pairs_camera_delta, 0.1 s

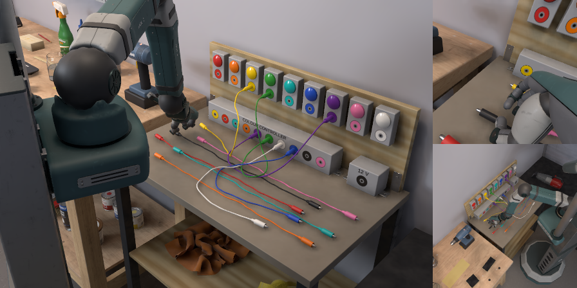R -117 -43 1601, -30 63 72, 69 -37 62, 7, tips 18 31 107, 18 63 108, 6 43 74. Base. Camera 1656, -1 -86 -51

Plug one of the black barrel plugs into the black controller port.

position x=+0 y=+8 z=+5 rotation rx=+0.0 ry=-0.2 rz=+0.0 grip=-1 thumb thumb_x=+0 thumb_y=+0 thumb_z=+0 index index_x=+0 index_y=+0 index_z=+0 middle middle_x=+0 middle_y=+0 middle_z=+0
